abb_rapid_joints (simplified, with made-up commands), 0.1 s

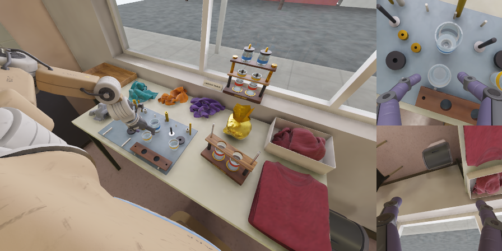R joints -26 133 37 103 -67 16 61, 460 -430 371, 40 -10 -91, 26 97 0, 126, tips 0 -74 146, 0 74 147. L joints 98 81 -125 120 -52 -30 -125, 326 482 83, 31 14 -94, 41 -91 0, 64, tips 0 40 146, 0 -40 146. Torso joints 438. Base. Head 36 48. Camera 90 47 627, 54 39 -74, 59 -81 0
T_ROB_R: MoveAbsJ [-25.7,133.3,37.0,102.8,-66.8,15.7,61.2], v10, fine, tool0;
T_ROB_R: g_MoveTo 126.1;
T_ROB_R: Set_thumb [0.0,-74.4,146.1];
T_ROB_R: Set_index [0.0,73.7,146.7];
T_ROB_L: MoveAbsJ [98.2,81.2,-124.7,119.6,-52.4,-30.0,-125.1], v10, fine, tool0;
T_ROB_L: g_MoveTo 63.8;
T_ROB_L: Set_thumb [0.0,40.2,146.3];
T_ROB_L: Set_index [0.0,-40.2,146.3];
Set_torso [437.6];
Set_base [0.0,0.0,0.0];
Set_head [35.9,48.0];

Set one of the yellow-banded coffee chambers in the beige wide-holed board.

T_ROB_R: Set_index [0.0,73.6,146.8];
T_ROB_L: MoveAbsJ [95.6,80.0,-125.6,117.7,-48.3,-30.7,-126.6], v150, fine, tool0;
T_ROB_L: g_MoveTo 63.9;
T_ROB_L: Set_thumb [0.0,40.1,146.5];
T_ROB_L: Set_index [0.0,-39.7,147.1];
Set_base [0.2,-0.1,0.0];
Set_head [35.8,48.0];
